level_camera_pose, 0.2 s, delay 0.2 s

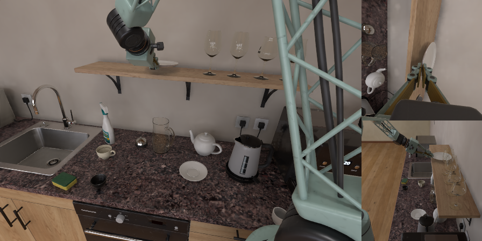R -119 164 892, 13 46 88, 7 -89 46, 3. Base. Camera 714, 2 46 89, 100 -5 0
R470541473513546588507411546003 B500500500

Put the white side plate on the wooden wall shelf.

R471542476513544589506410544000
